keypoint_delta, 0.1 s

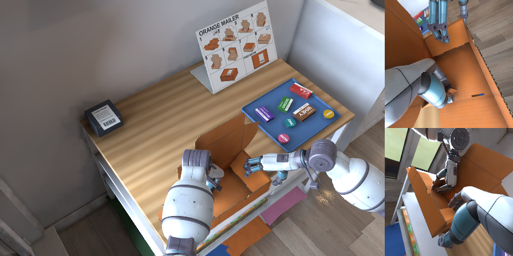R 272 1133 646, -22 97 8, -94 -23 25, 91, tips 21 2 153, 30 114 155, 7 115 154. L 65 1175 601, -21 95 -23, -60 -31 -73, 0, tips 23 -41 153, 30 -60 153, 6 -59 151. Base. Camera 1996, 1 79 61, 100 -1 0

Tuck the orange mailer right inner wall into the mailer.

R493512521485500502494494495t500501500i500500500m499497500 L500518500493495491498499497t501474491i499512494m500501499 B500500500
